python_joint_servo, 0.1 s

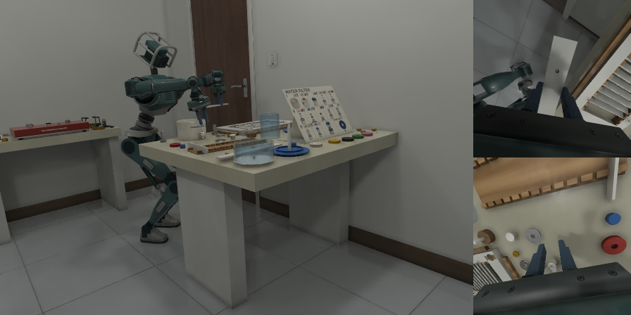R joints 108 77 -105 93 -80 81 -120, 461 -438 862, 16 15 -98, -70 -68 -22, 26. L joints 102 52 -87 115 102 -98 -50, 400 201 912, 0 0 -100, 91 -42 0, 35. Torso joints 256. Base. Camera 943 -2128 1055, -18 96 -22, 98 17 -6
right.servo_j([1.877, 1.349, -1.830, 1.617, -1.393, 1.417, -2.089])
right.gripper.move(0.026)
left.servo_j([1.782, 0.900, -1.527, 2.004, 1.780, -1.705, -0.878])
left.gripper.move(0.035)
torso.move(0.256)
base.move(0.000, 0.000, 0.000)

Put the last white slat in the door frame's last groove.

right.servo_j([1.860, 1.360, -1.823, 1.481, -1.428, 1.498, -2.220])
left.servo_j([1.782, 0.900, -1.526, 2.003, 1.781, -1.705, -0.879])
left.gripper.move(0.000)
